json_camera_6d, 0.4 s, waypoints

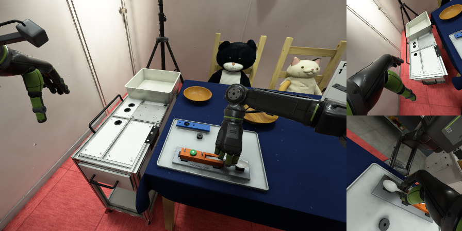R 191 153 548, 0 77 64, -28 61 -74, 5, tips 15 36 124, 24 56 125, 7 57 125, -10 41 63, -22 39 58. L -293 -33 389, 0 77 63, 12 63 -77, 96, tips 15 12 123, 21 -106 124, 4 -106 125, -13 -107 122, -28 -104 102. Base. Camera 517, 0 -77 -63
{"right": {"position": [0.191, 0.153, 0.548], "rotation": [0.961, 0.174, -0.214, -0.276, 0.614, -0.739], "gripper": 0.005, "thumb": [0.015, 0.036, 0.124], "index": [0.024, 0.056, 0.125], "middle": [0.007, 0.057, 0.125], "ring": [-0.010, 0.041, 0.063], "little": [-0.022, 0.039, 0.058]}, "left": {"position": [-0.293, -0.033, 0.389], "rotation": [0.993, -0.075, 0.093, 0.120, 0.628, -0.769], "gripper": 0.096, "thumb": [0.015, 0.012, 0.123], "index": [0.021, -0.106, 0.124], "middle": [0.004, -0.106, 0.125], "ring": [-0.013, -0.107, 0.122], "little": [-0.028, -0.104, 0.102]}, "base": [0.000, 0.000, 0.000]}

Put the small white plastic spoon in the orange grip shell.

{"right": {"position": [0.191, 0.153, 0.548], "rotation": [0.961, 0.174, -0.214, -0.276, 0.614, -0.739], "gripper": 0.012, "thumb": [0.015, 0.032, 0.124], "index": [0.024, 0.061, 0.125], "middle": [0.007, 0.062, 0.125], "ring": [-0.010, 0.041, 0.063], "little": [-0.021, 0.039, 0.058]}, "left": {"position": [-0.293, -0.033, 0.389], "rotation": [0.993, -0.075, 0.093, 0.120, 0.628, -0.769], "gripper": 0.096, "thumb": [0.015, 0.012, 0.123], "index": [0.021, -0.106, 0.124], "middle": [0.004, -0.106, 0.125], "ring": [-0.013, -0.107, 0.122], "little": [-0.028, -0.104, 0.102]}, "base": [0.000, 0.000, 0.000]}
